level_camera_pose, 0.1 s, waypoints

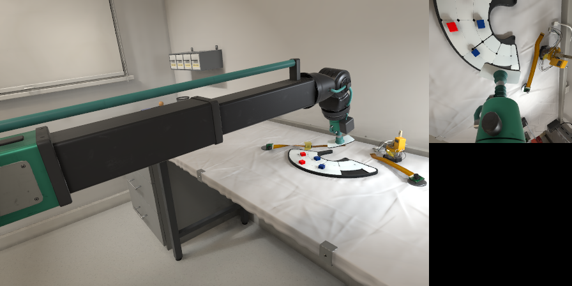R 330 301 751, 26 93 27, 85 -35 40, 0. Camera 1148, -3 34 94, 100 10 0
R583575438526593527585465540000

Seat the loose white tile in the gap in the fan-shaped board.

R590580433512598519587481545000
